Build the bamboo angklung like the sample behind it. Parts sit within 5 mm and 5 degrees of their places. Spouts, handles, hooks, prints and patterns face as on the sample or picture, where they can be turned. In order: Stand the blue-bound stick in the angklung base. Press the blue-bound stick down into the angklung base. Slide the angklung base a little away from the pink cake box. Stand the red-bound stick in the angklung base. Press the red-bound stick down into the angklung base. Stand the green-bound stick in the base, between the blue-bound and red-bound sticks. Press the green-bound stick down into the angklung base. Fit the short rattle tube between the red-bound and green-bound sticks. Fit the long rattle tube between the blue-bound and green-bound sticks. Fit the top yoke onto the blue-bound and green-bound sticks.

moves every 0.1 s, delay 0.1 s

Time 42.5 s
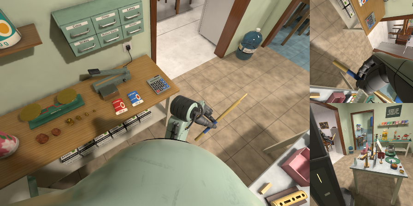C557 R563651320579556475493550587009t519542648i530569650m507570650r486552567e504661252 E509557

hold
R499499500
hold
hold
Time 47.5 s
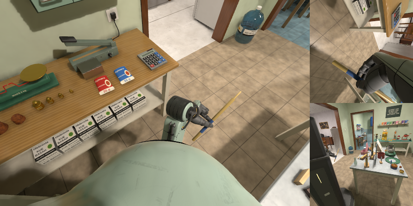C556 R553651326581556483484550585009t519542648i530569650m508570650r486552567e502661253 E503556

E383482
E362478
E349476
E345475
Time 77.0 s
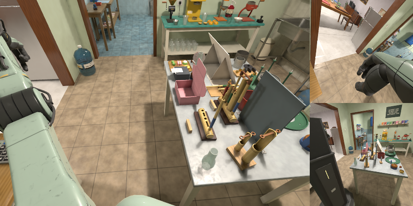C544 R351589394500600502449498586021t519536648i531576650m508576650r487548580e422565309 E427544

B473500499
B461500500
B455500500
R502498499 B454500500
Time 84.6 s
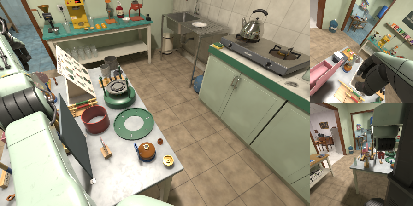C544 R352589395499600502449498586021t519536648i531576650m508576650r487548580e422565309 E427544

B500500430
B500500431
B500500433
B500500434
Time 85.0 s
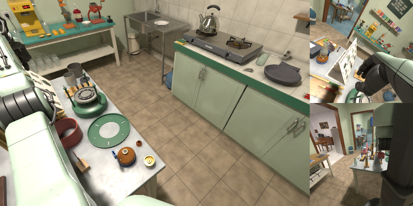C544 R352589395499600501449498586021t519536648i531576650m508576650r487548580e422565309 E427544

B500500435
B500500437
B500500439
B500500442
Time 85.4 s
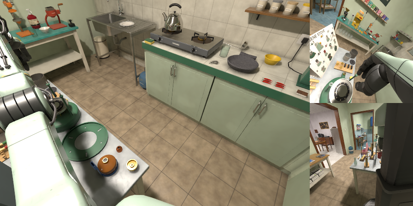C544 R352589395499600502449498586021t519536648i531576650m508576650r487548580e422565309 E427544

B500500445
B500500447
B500500449
B500500453
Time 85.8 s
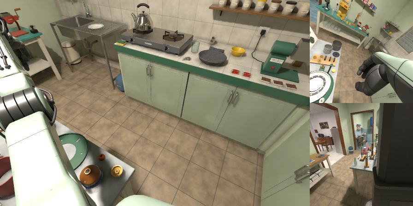C544 R352589395499600502449498586021t519536648i531576650m508576650r487548580e422565309 E427544

R499500499 B500500457
B500500460
B500500463
B500500467
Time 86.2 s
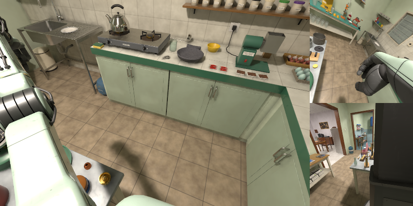C544 R351589395499600502449498586021t519536648i531576650m508576650r487548580e422565309 E427544

B500500471
B500500475
R499499499 B500499479
B500499483
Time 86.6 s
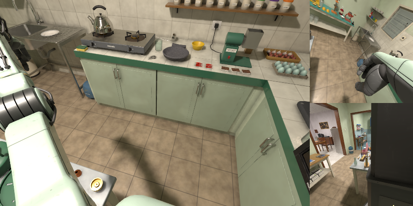C544 R351589395499600502449498586021t519536648i531576650m508576650r487548580e422565309 E427544

R499499498 B500499488
R499500499 B500499492
hold
hold
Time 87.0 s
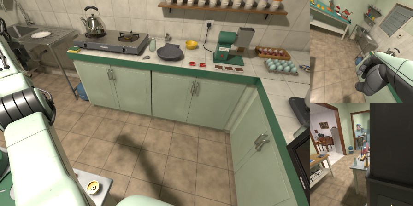C544 R351589394499600502449498586021t519536648i531576650m508576650r487548580e422565309 E427544

hold
B500500500 E503499
E518498
E544496
E576494
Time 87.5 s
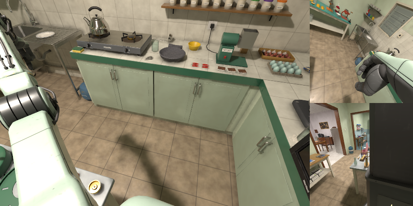C544 R363589404500600502455498589021t519536648i531576650m508576650r487548580e428565314 E431544

E607492
E631490
E648489
E655488
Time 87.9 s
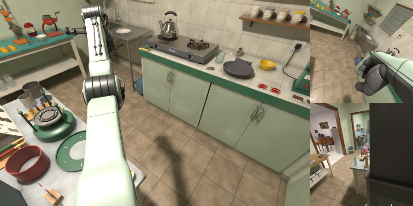C542 R470590448500600502506498600021t519536648i531576650m508576650r487548580e481566338 E461542

E653488
E641489
E620490
E592493
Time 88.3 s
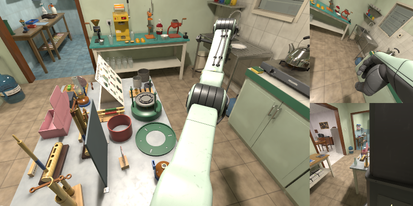C539 R607591423501600501564498577021t519536648i531576650m508576650r487548580e550567327 E497539

E558495
hold
hold
hold
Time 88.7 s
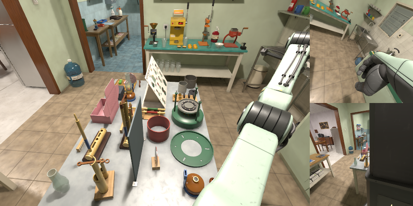C538 R643592398502600501578498563021t519536648i531576650m508576650r487548580e569567315 E509538

hold
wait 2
R493501502500499500500
R484502504501497500500
R473504508502495499500
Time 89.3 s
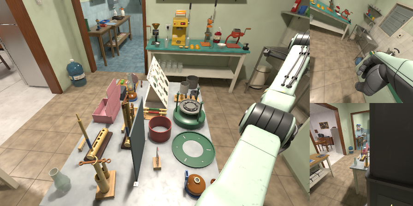C538 R642592398502600501577498564021t519536648i531576650m508576650r487548580e568572315 E509538

R464506511502493499500
R457507513502492499500
R452508514503491499500
R450508515503490499500
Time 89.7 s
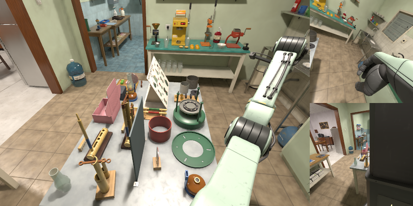C538 R626594403504600506570493571021t519536648i531576650m508576650r487548580e561589318 E509538

R449508515503490499500
R449508515503491499500
R450508515503491499500
R450508515502490499500
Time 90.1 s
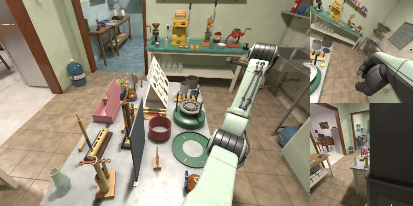C538 R604598409505599512559488580021t519536648i531576650m508576650r487548580e551602320 E509538

R450508515502490499500
R450507515503490499500
R450507515503490499500
R450508515503491499500
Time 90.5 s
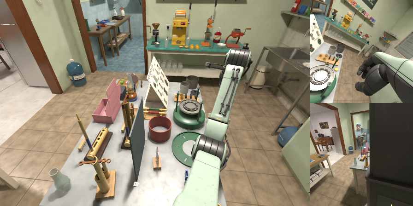C538 R581601416506598517546483587021t519536648i531576650m508576650r487548580e540610322 E509538

R450508515503491499500
R450508515503490499500
R450508515503490498500
R451510515503491499500
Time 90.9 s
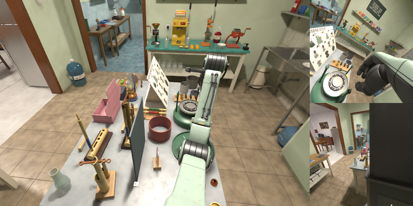C538 R559605423505597522532478592021t519536648i531576650m508576650r487548580e529616323 E509538

R452513515503492499500
R455518516503492499500
R457522517503493499500
R459526517502494499500
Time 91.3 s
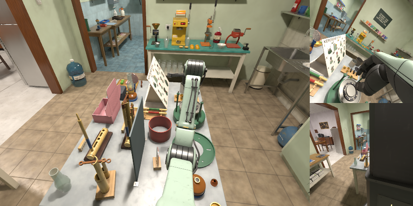C538 R539611430505596527520473594021t519536648i531576650m508576650r487548580e519622322 E509538

R461530517502495500500
R464534518502496500500
R467538517502497500500
R472540517501498500500
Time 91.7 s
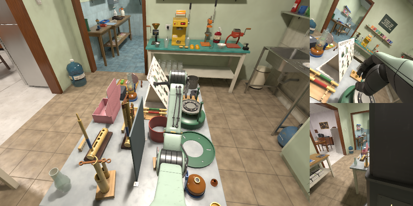C538 R522625438504596529513471595021t519536648i531576650m508576650r487548580e511626320 E509538

R475542517501499500500
R476543517501499500500
R476544517
R476543517
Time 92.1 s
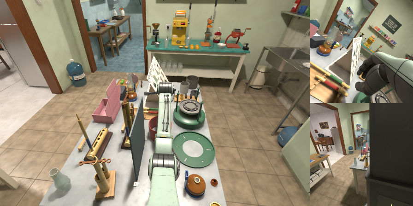C538 R510644446503595530511470595021t519536648i531576650m508576650r487548580e505628319 E509538

R477543516501499500500
R482541513
R487539510
R493530505
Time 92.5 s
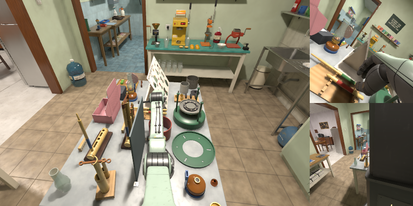C538 R501663452503595530510470595021t519536648i531576650m508576650r487548580e501627321 E509538

R498520501
R501510500
hold
R501500500
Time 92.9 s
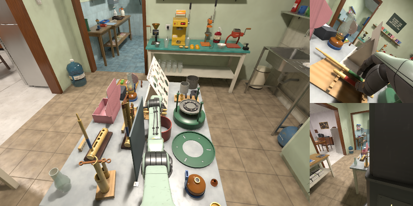C538 R499670453503595530510470595021t519536648i531576650m508576650r487548580e501627321 E509538

R501500500
hold
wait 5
R499500501
hold
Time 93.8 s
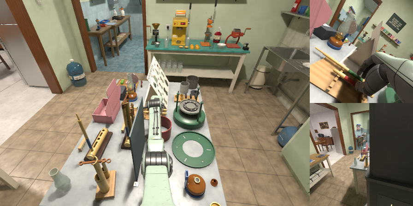C538 R500670453503595530510469595021t519536648i531576650m508576650r487548580e501627321 E509538

hold
hold
R501505500
R502510500
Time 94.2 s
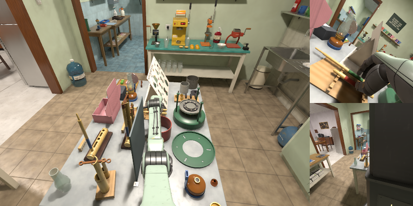C538 R499671454503595530510469595021t519536648i531576650m508576650r487548580e501626321 E509538

R501513500
R500512501501500499500
R500512500
R500510500500500500500
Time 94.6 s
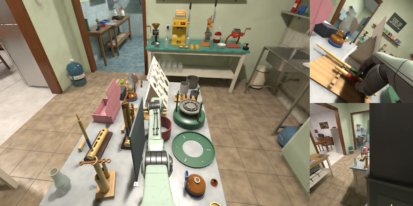C538 R500676454504595531510469594021t519536648i531576650m508576650r487548580e501626321 E509538

R500506500
R500501500
hold
Rt500503500i500495499m500497500
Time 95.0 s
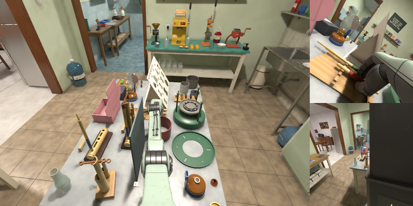C538 R500678454504595531510469595021t519536648i531576650m508576650r487548580e501626321 E509538

Rt500504500i500494499m500495500
Rt500504500i500494500m500495500
Rt500504500i500496500m500495500
Rt500499500i499501500m500495500
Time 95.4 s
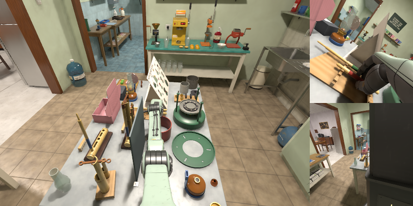C538 R500678454504595531510469595012t519539649i531570650m508571650r487548580e501626321 E509538

Rt501504499i499497499m500498499
Rt502514496i498493498m500495497r500500497
Rt502524492i498488496m499491495r500500496
Rt502525491i498488496m499489495
